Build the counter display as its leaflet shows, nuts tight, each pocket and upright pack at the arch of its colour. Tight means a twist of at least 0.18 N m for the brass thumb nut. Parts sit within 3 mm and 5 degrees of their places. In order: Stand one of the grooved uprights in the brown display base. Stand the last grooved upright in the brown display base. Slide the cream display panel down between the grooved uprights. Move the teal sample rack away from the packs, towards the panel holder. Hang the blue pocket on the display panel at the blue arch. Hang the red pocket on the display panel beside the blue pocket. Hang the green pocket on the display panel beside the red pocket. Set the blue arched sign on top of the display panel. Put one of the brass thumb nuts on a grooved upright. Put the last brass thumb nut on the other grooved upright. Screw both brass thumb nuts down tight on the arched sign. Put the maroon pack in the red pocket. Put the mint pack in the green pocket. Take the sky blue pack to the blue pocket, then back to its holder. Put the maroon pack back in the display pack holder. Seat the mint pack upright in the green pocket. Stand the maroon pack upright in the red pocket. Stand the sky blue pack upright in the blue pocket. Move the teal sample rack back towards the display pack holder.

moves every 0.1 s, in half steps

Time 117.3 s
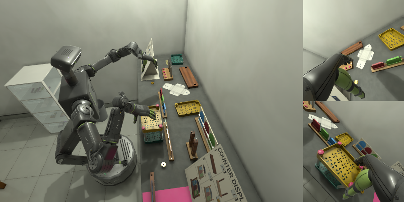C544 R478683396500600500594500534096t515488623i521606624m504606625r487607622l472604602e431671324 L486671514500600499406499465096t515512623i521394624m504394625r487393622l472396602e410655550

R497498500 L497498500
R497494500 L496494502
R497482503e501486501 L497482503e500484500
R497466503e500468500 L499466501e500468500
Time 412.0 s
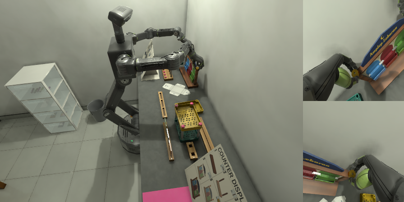C544 R586686530499600499598501482018t513531624i524564625m506563625r490541557l478541552e525630465 L576686605500600500401500517018t516470624i524437625m506436625r490459557l478459552e484648641

R499498499500538500500t507527489r499501499l500501499 L497498500500538500500t501476491i497512495m500513494r500499499l500499499
R497498500500518500500 L497498500500518500500t501475490i498513495
Lt501473489i498515495m500514494r500499499
Rm500487494r500502499 L497498497r499499499
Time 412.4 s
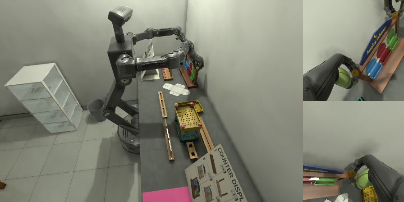C544 R586686530499600500595501469017t512531624i524564625m506563625r490542556l478542551e526630469 L576686606501600499404501529018t516469624i524437625m506436625r490458556l478458551e483648641

hold
Li497514495
Rt506521493i498488496m500490496 Lt501480493i498511497m500511496r500499500
Rt502507498i499496499m500497499r500499500 Lt500493498i499504499m500504499r501500500
Rt500499500i500501500m500501500 Lt500501500i500499500m500499500
Rt500497500i500503500m500503500 Lt500503500i500497500m500497500
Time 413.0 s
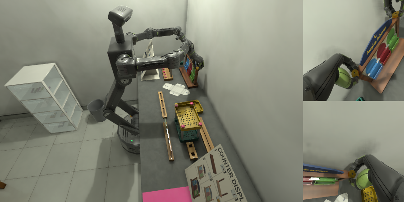C544 R586686530499600499595501470021t512529624i525565626m506564625r490542556l478542551e526630470 L576686606501600499404501529021t515471624i524436625m506434626r490458556l478458551e483648641

Rt500496500i500505500m500505500 Lt500504500i500495500m500495500r499500500
Rt502493500i499507500m500507500r500499502l500498504 Lt500507500i500493500m500494500r499500503l501502502
Ri499505500m500507500r500498506l500499503 Li499494500r500501504l501503504
Rt502497501m500503500r500499505l501498506 Lt500503501i499497500m500498500r500502507l500501504
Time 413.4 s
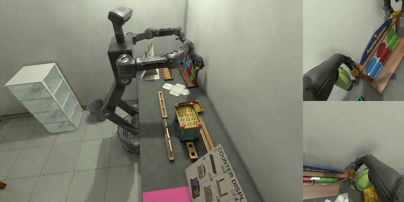C544 R586686530499600499595501470034t514523624i524572626m506572625r490541559l478541554e526630470 L576687606500600499404501529034t515478624i524428625m506428626r490458559l479460554e483648641

R497498494500494500500i500500499r500499503l501500503 L497496497500496500500r500500504l500501503
R498498493500466500500t501500500i500499500m500499500r500500502l500500503 L498496496501466501500i500501500r500500504
R500498494501434501500m500499500r500500502l500500502e497500445 L498496496501434501500r500500502l500500502
R498498493501420501500r500500502 L498496493500418500500r500500502
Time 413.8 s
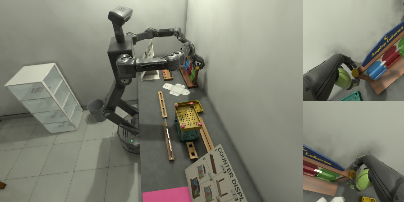C544 R586686530498600499600502502034t515522624i524571625m506571625r490541562l478540557e525630463 L576687606500600500400500497034t515478625i524429625m506428626r490459564l478461556e484648641

R497496494501416501500r500500502 L497496494499416499500r500500502l501500502
R497498497501416501500r500500502l500500501 L498496496500416500500l501500502
R500496497503422500500r500500502e494516469 L500496497499422501500r500501501e528502471
R500498497503452500500r500500502 L500498497500450500500r500501501l500500502
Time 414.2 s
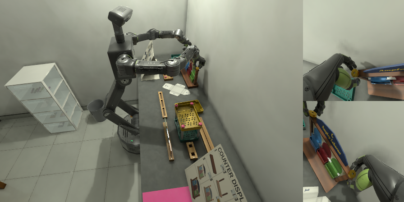C544 R586686529498600499582502557034t515522624i524571626m506571625r490541565l478540559e524633453 L576686605501600498418500442033t515477625i524429625m506428626r490459566l479460559e491648635

R499498499501484499500
Rl501499501
R496496499t500505500i500493500m500494500 Lt500493500i500506500m501507500
Rt500511500i500489500m500489500 Li500511500m501512500
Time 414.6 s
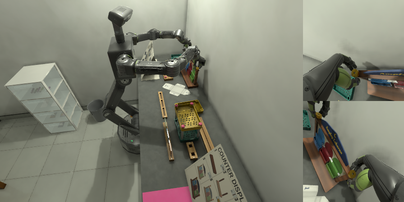C544 R586686529499600499581501559029t515524624i524568626m506568625r490540566l479539560e524633452 L576686605501600499420500440028t515475625i524432626m506432626r490460566l479461560e493648633

Ri500494500 Lt500493500i500508500m500508500
Rt500503501m500495500 Li500506500m500501500
Rt501505498i499495498m500498498 Lt500491497i499502499m500503498r500500499
Rt502516495i498489497m500493496r500500498l500500498 Lt501480494i499508497m500509496r500500497l500500498
Rt502521492i498487496m500491495r500500497l501500497 Lt502478492i498509496m499511495l501500497
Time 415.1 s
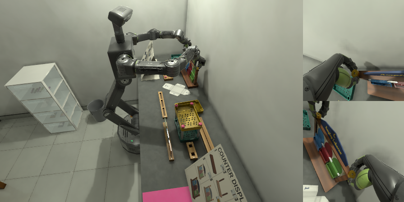C544 R586686529499600499581502559020t515529624i524564626m506563625r490540565l479539559e524633452 L576686605500600499420500440020t515471625i524436626m507436626r490460565l478461559e493648633

Li498510496r500500497
R497496497500502500500t502521493i498487496m499490496r500500497l501501497 L497496497500504500500t502478493i498511497m499512496r500500497l501499497
R497496497500520500500t502521493i498486496r500500497 L496496499500520500500t502479493r500500497
R497496500500540500500t503522493l500500498 L497496500500540500500r500500497l500500498
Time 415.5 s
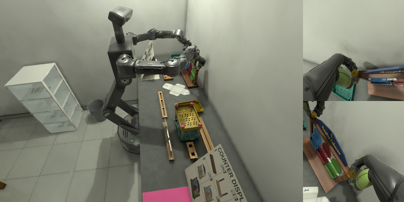C544 R586686529498600499586502550018t513529624i524563626m506562625r490540561l479540555e524633452 L576686605500600499414500448019t516470624i524437626m506437626r490460561l479460555e492648634

R497498500499548499500t504523492r500500497l500500498 L497496500500548500500m500511495r500500497l500500498
R496498499499550499500m500490496l500500498 L497498500500550500500
R496496499500550500500r500501497l500501498 L499498499500550500500r500499497l500499498
R497496500500550500500e505490538 L499498499501550499500
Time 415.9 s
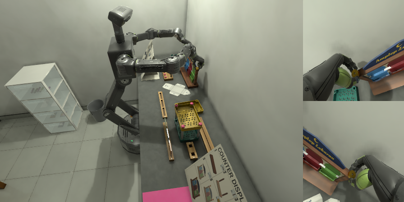C544 R586686529499600500599501515018t512529624i524562626m506562625r490541558l479540553e525631457 L576686605500600500401500484018t517471624i524437626m506437625r490460558l479459553e486648639

R499498499499550499500 L496498499500550497500
R497498500499550499500t507525491i497486495m499489495r499501498l500501498 L496498499499550499500t499478493m500510496r500499499l500499498
R497496500500550500500t508528490i497485495m499487495 L497498500500550500500
R499496499500546500500t509529489i497485494 L497498500500546500500e501492501
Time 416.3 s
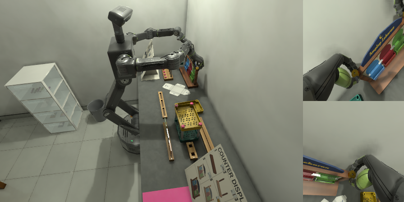C544 R586686530499600500598501478018t511529624i524562626m506562625r490542556l478541551e526630466 L576686605500600499402500521018t516470624i524437626m505437625r490459557l478458551e483648641

R499498499500528500500r500502499 L499498499501528499500t499479493i498511496r499499499
R496498499500510500500t510529489m500487494 L499498499501510499500t499476491i498513495m500512495
Lt499478493i498512496m500511496r499499499
R497496497 Lt499479493i498511497m500510496
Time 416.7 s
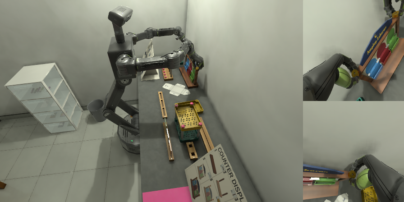C544 R586686530499600500595500470018t511529624i524562625m506562625r490543556l478541551e526630469 L576686605501600499404501529018t516470624i524437625m505437626r490458556l478458551e483647641

Rt508521493i498489496m500490496 Lt499484495i498508498m500508497
Rt503507498i499496499m500497499 Lt500494499i499503499m500503499
Rt500499500i500501500m500501500 Lt500501500i500499500m500499500
Rt500497500i500503500m499503500 Lt500503500i500497500m500497500
Rt500496500i500505500m499505500 Lt500505500i500495500m500495500
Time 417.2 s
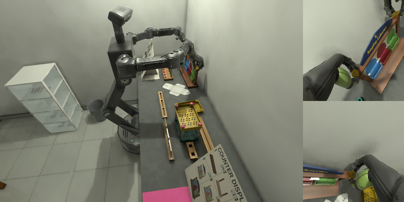C544 R586686530499600500595501470023t510527624i524564626m506565625r490543556l478541551e526630469 L576686606501600499404501529023t516473625i524434626m505435626r490458556l478458551e483647641

Rt503493500i500509500m500508500r500498504l500500503 Lt499506499i500493499m500492499r500501504l500502504
Rt504495501i500507500m500506500r500499503l500499503 Lm501494500l500501503
Rt504498501i500504500r500498507l501498506 L497496497t499502500i500497500m501497500r500502507l501502506
R497500497500496500500r500499504l500499504 L497496497500494500500r500500504
